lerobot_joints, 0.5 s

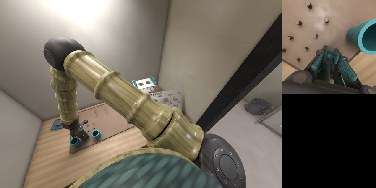R joints 116 -20 23 96 -35 -23 137, 649 139 43, 0 0 -100, -98 -22 0, 18. Torso joints 775. Base. Head -36 43. Camera 119 -48 829, 59 -42 -68, -58 -81 0
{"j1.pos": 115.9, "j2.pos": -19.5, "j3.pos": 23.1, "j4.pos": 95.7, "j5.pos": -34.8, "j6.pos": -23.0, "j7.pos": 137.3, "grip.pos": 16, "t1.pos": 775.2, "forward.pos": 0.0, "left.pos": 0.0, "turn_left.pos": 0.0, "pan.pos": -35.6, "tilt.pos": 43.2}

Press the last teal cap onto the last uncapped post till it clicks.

{"j1.pos": 126.6, "j2.pos": -11.1, "j3.pos": 28.0, "j4.pos": 103.2, "j5.pos": -34.8, "j6.pos": -28.9, "j7.pos": 132.8, "grip.pos": 0, "t1.pos": 775.4, "forward.pos": 0.0, "left.pos": 0.0, "turn_left.pos": 0.0, "pan.pos": -35.5, "tilt.pos": 43.1}
